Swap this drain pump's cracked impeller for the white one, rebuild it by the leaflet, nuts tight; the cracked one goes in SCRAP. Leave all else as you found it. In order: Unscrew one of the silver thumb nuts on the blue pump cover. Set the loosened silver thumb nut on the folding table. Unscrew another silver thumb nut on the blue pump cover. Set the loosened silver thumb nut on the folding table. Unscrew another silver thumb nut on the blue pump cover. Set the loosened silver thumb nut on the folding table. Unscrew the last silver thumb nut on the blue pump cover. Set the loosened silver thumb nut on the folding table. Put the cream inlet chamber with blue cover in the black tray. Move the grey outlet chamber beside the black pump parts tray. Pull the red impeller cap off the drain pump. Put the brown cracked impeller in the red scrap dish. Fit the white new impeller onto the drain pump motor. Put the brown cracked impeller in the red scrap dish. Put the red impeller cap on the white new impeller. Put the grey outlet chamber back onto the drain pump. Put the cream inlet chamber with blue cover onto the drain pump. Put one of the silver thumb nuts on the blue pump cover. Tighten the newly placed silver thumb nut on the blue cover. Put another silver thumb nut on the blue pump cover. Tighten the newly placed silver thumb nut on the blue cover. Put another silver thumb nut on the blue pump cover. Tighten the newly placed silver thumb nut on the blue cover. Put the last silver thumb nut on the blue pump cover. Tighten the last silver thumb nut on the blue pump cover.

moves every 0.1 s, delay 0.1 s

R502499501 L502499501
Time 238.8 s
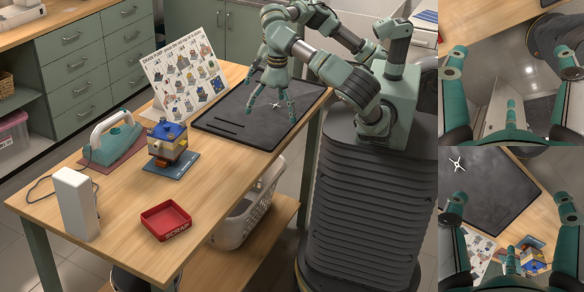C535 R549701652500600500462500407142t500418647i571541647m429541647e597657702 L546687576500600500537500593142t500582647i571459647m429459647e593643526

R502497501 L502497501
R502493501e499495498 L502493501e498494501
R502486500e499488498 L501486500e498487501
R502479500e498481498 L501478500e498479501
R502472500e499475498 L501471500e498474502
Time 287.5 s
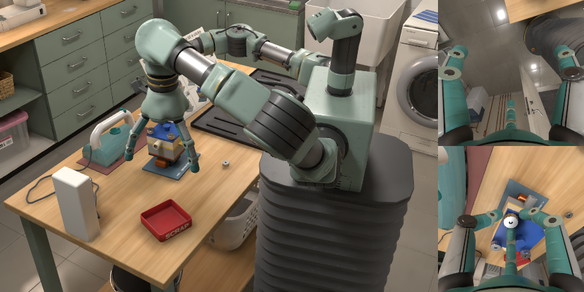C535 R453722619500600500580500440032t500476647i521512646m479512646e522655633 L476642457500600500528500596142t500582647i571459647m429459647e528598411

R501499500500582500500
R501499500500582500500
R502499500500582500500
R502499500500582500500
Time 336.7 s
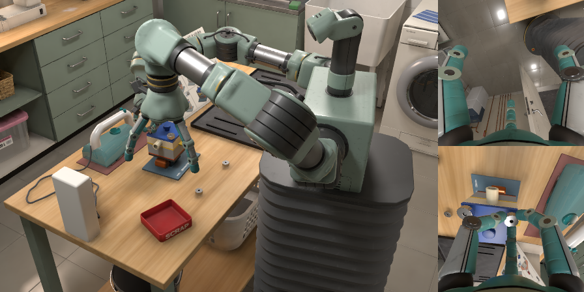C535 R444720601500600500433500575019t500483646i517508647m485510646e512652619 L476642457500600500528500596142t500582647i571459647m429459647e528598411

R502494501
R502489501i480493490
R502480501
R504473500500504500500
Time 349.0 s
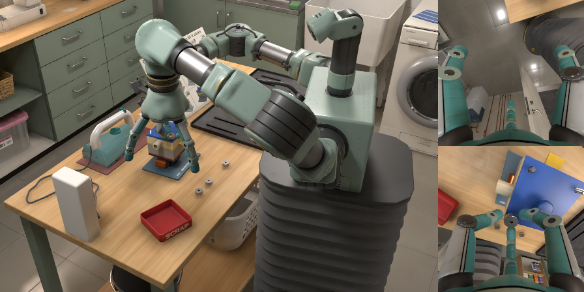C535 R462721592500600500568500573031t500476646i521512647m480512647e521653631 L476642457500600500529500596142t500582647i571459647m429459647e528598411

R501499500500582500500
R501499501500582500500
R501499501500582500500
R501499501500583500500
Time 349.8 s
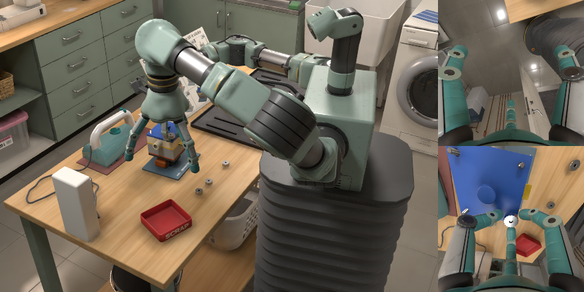C535 R462721592500600500561500421031t500476646i521512647m480512647e521663632 L476642457500600500529500596142t500582647i571459647m429459647e528598411

R501499500500582501500
R501499500500582500500
R502499501500582500500
R502499501500582500500
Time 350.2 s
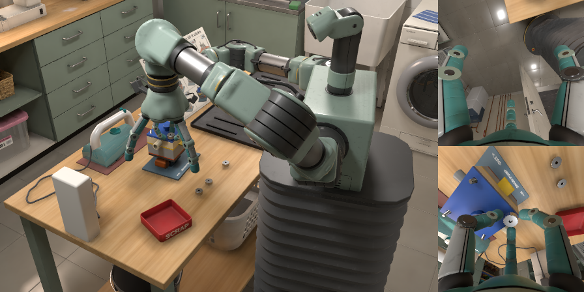C535 R462721592500600500479500402031t500476646i521512647m480512647e521668632 L476642457500600500528500596142t500582647i571459647m429459647e528598411

R502498501500580500500t500504500i496498500m504497500
R502499500500570500500
R501498500500556500500t500504500i496498500m504497500
R501499500500536500500t500504500i496497500m505497500
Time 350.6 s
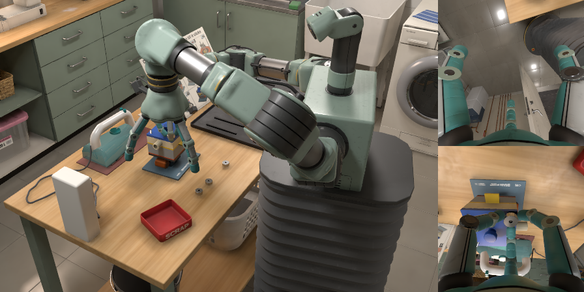C535 R462721592500600500414500448025t500480646i518510647m482510647e521673631 L476642457500600500528500596142t500582647i571459647m429459647e528598411

R501499500500520500500t500499500i496497500m501499500
Rt500501500i499500500m502499499
Rt500506498i493497497m507495496
R502499501t500511495i488494493m514491492
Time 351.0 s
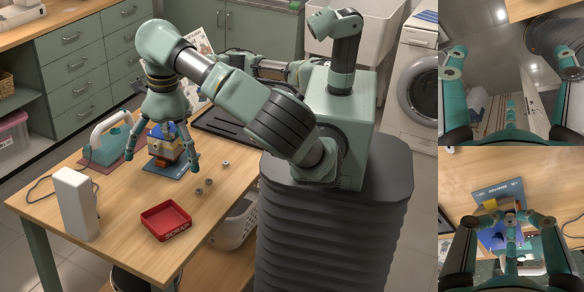C535 R462721592500600500405500470023t500480647i516509647m483511647e520675630 L476642457500600500528500596142t500582647i571459647m429459647e528598411

Rt500514494i483492491m517488490
Rt500513494i484492491
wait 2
Ri484493491
hold
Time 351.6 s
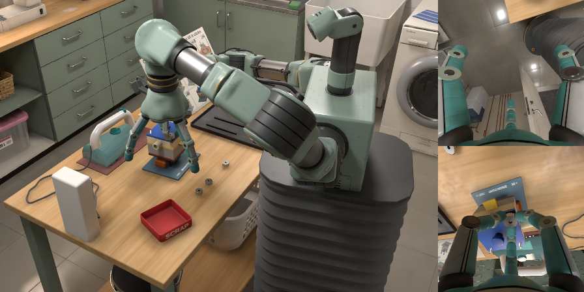C535 R462722592500600500405500470020t500482646i515508646m485510646e520675630 L476642457500600500528500596142t500582647i571459647m429459647e528598411

hold
hold
R502497501500488501500
R502497501500474501500
R502497501500454500500e499492501
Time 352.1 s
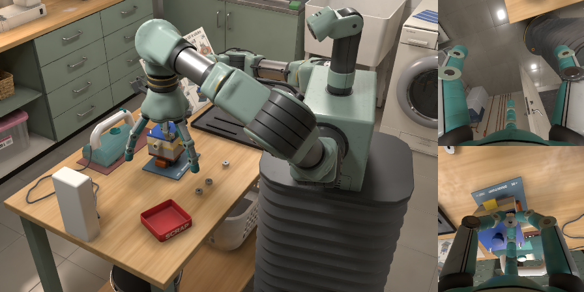C535 R462722592500600500405500469020t500482646i515508646m484510646e521675630 L476642457500600500528500596142t500582647i571459647m429459647e528598411

R501498501500437500500
R501498502500426500500
R501497502500421500500i487491492
R501497502500419500500
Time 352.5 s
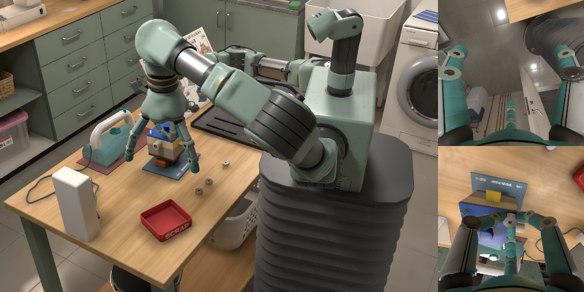C535 R462722592500600500437500423019t500482646i514509646m484509647e521672631 L476642457500600500528500596142t500582647i571459647m429459647e528598411

R501498501500418500500
R500497501500418500500
R500497501500418500500
R500497501500418500500
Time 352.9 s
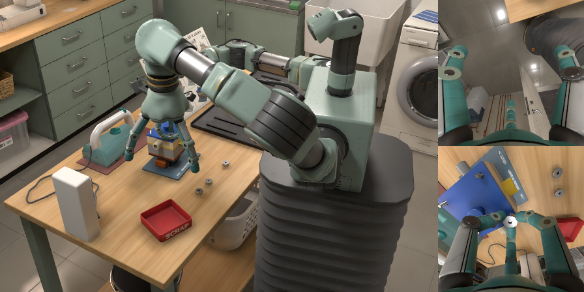C535 R463722592500600500517500401019t500482646i514509646m484509646e521666632 L476642457500600500528500596142t500582647i571459647m429459647e528598411

R500497501500418500500
R500497500499417500500
R500498500499417500500
R500497500500417500500
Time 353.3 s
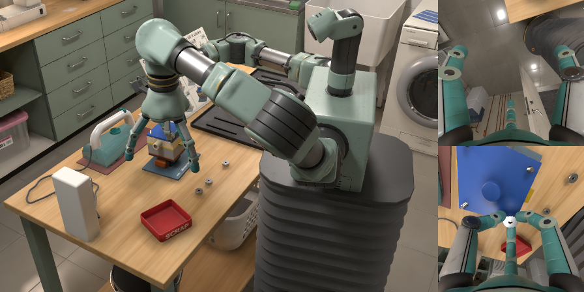C535 R463721593500600500586500449019t500482646i514509646m484510647e521660632 L476642457500600500528500596142t500582647i571459647m429459647e528598411

R501498500500418501500e499488498
R501497499500418501500
R501498499500418500500
R501497499500418500500
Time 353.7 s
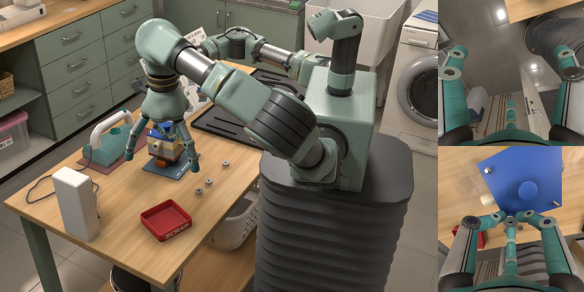C535 R462721593500600500594500533019t500482646i514509646m484510647e521656632 L476642457500600500528500596142t500582647i571459647m429459647e528598411

R501497499500418500500
R502497499500418500500m516488490
R502498499500417500500
R502498500500417500500
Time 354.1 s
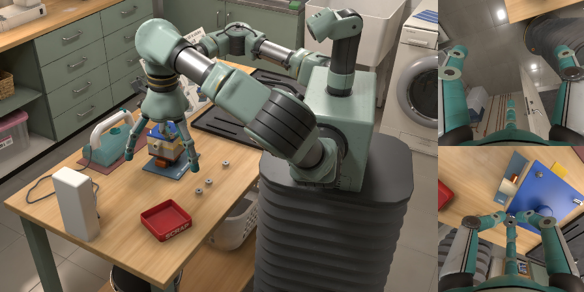C535 R462721593500600500536500593019t500482646i514509646m484510647e521652631 L476642457500600500528500596142t500582647i571459647m429459647e528598411

R502498500500419500500
R502497500500430500500
R502498500500444500500t500510496i490493495m512491494
R502498500500463500500t500503498i497498498m504497498
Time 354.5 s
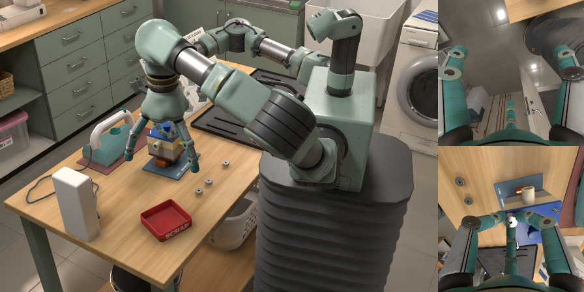C535 R462721593500600500454500589019t500482646i514509646m484509647e521649630 L476642457500600500528500596142t500582647i571459647m429459647e528598411

R502498500500479500500t500499500i501500500m499500500
R502498501500491500500t500498500i502501500m498501500
R502498501500500500500t500497500i503501500m498502500
R502499501500512500500t500496500i503502500m497502500
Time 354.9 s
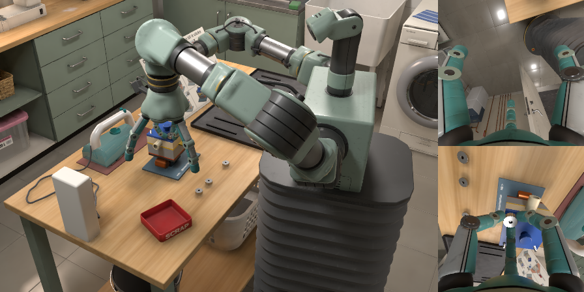C535 R462721592500600500428500569023t500480646i516510646m482510647e521647630 L476642457500600500528500596142t500582647i571459647m429459647e528598411

R502499501500526500500t500498500e498509500
R502499500500546500500t500499500i502501500
R501499501500563500500t500499500i502501500
R501499501500574500500
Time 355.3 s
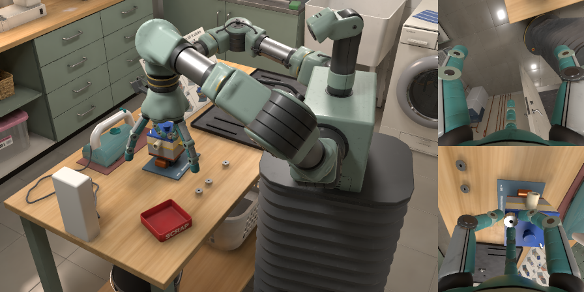C535 R462721592500600500444500583030t500477646i519512646m479512647e521649630 L476642457500600500528500596142t500582647i571459647m429459647e528598411

R501499501500579500500i502500500
R502499500500581501500
R502499500500582501500
R502498500500582501500
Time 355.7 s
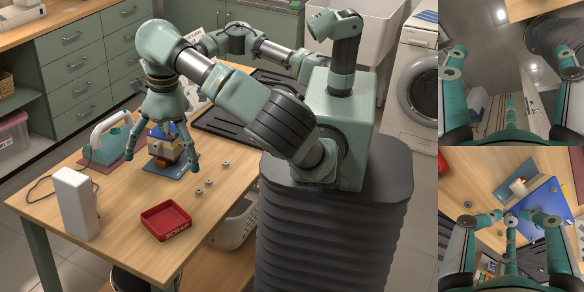C535 R462721592500600500520500598032t500476646i521512646m479512647e521652631 L476642457500600500528500596142t500582647i571459647m429459647e528598411

R502499501500582500500
R501499501500582500500
R501499501500582500500
R501499500500582500500
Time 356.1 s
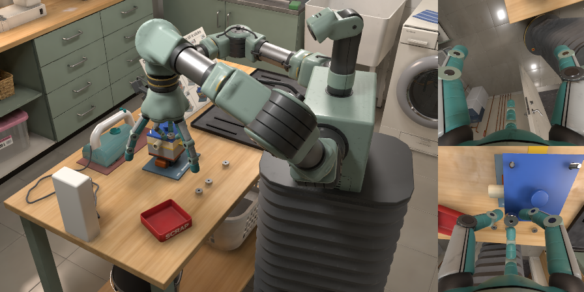C535 R462721592500600500588500548032t500476646i521512646m479512647e521655632 L476642457500600500528500596142t500582647i571459647m429459647e528598411

R502499500500583500500
R502499500500583500500
R502499501500582500500
R501499501500582500500e499520498
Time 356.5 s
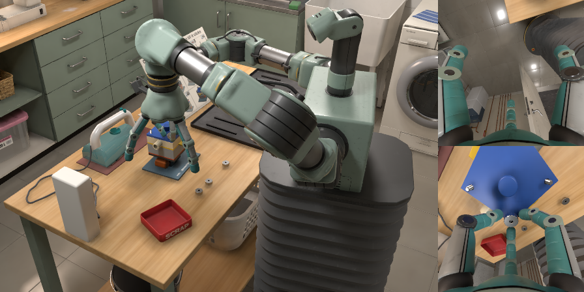C535 R462721592500600500593500464032t500476646i521512646m479512647e521659632 L476642457500600500528500596142t500582647i571459647m429459647e528598411

R501499501500582500500
R501499500500582500500
R501499500500582500500
R502499500500582500500
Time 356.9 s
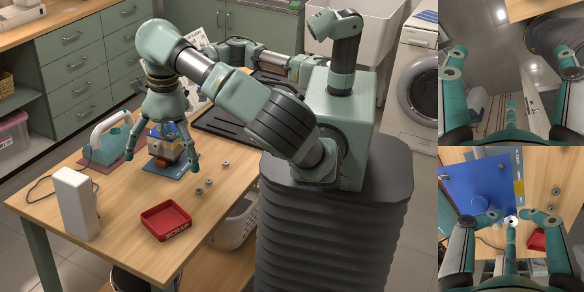C535 R462721593500600500533500405032t500476646i521512646m479512647e521665632 L476642457500600500529500596142t500582647i571459647m429459647e528598411

R502499500500582500500
R502498500500582500500
R502499500500580500500t500504500i497498500m505497499
R501499501500570500500t500505500i496498500
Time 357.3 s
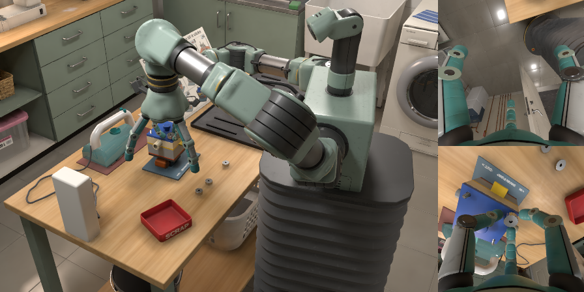C535 R462721592500600500449500414032t500476646i521512646m479512647e521670631 L476642457500600500529500596142t500582647i571459647m429459647e528598411

R501499501500556500500m505497499
R501499501500537500500t500505500i496498500m504497500
Rt500499500i496498500m499500500
Rt500501500i499500500m501499500
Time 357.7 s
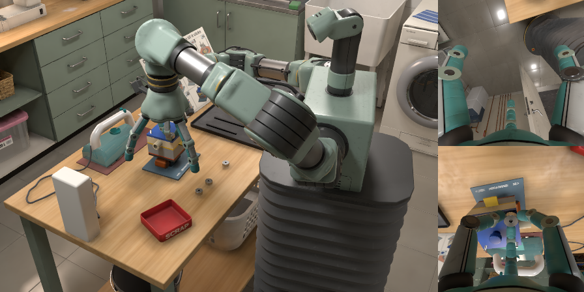C535 R462721593500600500407500463023t500480647i518510647m483510647e521674631 L476642457500600500528500596142t500582647i571459647m429459647e528598411

R502499500t500506497i493497496m507496496
Rt500510496i488494494m512493494
Rt500508496i490495495m510494495
Rt500509496i489495494m511493494
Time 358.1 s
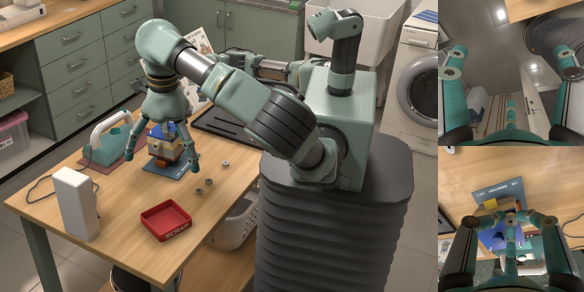C535 R462721592500600500405500470020t500482646i516509646m484509646e521675630 L476642457500600500528500596142t500582647i571459647m429459647e528598411

Ri489495495
R501498500500498500500
R501498500500488500500
R501498500500475500500
R501498500500455501500m512494494
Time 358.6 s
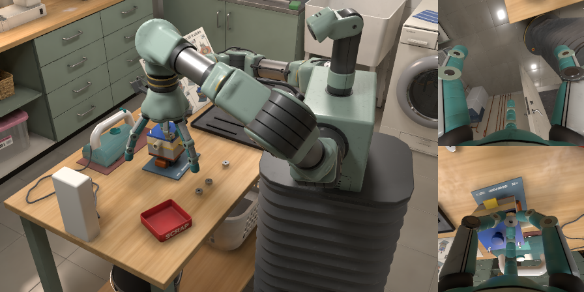C535 R462721592500600500406500465020t500482646i516509646m484508646e521674630 L476642457500600500528500596142t500582647i571459647m429459647e528598411

R501498501500438501500
R502498501500426501500t500509496i489493494m514495494
R501498501500421500500
R501498500500419500500t500511495i487492493m515494492e498483500
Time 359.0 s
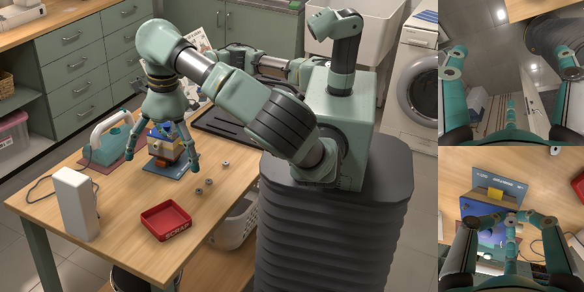C535 R462721592500600500445500416020t500482646i516509646m484509646e521671631 L476642457500600500528500596142t500582647i571459647m429459647e528598411

R501498500500418500500t500512495i485492492m517492491
R502498500500418500500
R502498500500418500500
R502498500500418500500
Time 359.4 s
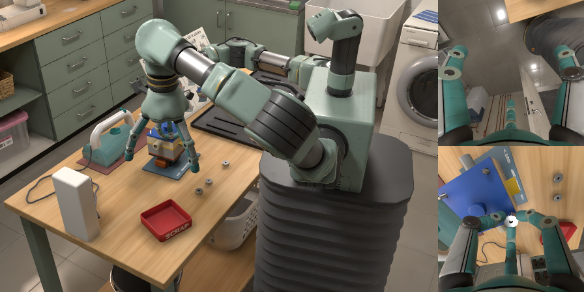C535 R462721592500600500528500404019t500482646i516509646m485509646e521665632 L476642457500600500528500596142t500582647i571459647m429459647e528598411

R501498500500418500500
R502498500500418500500
R502498500500418500500
R502498501500418500500
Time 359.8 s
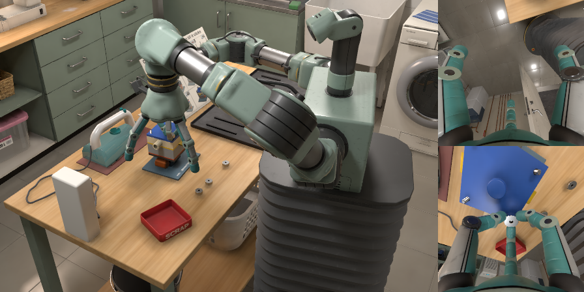C535 R462721592500600500591500459019t500483646i516509646m485509646e521660632 L476642457500600500528500596142t500582647i571459647m429459647e528598411

R502498501500417500500
R501498501500417500500e498491497
R501498501500418500500
R501498501500418500500
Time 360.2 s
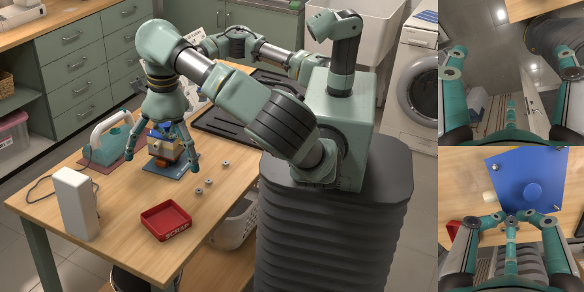C535 R462721592500600500590500543019t500483646i516509646m485509646e521655632 L476642457500600500528500596142t500582647i571459647m429459647e528598411

R501498501500418500500
R502498501500418500500
R501498501500418500500
R501498501499418500500
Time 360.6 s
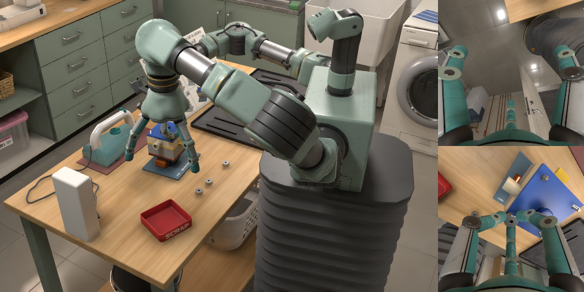C535 R462721592500600500525499597019t500483646i516509646m484509646e521652631 L476642457500600500529500596142t500582647i571459647m429459647e528598411

R501498501500419500500m518493491
R501498501500429500500
R501498501500443500500t500509496i489494495m514495494
R501498500500463500500t500503498i496498498m505498498
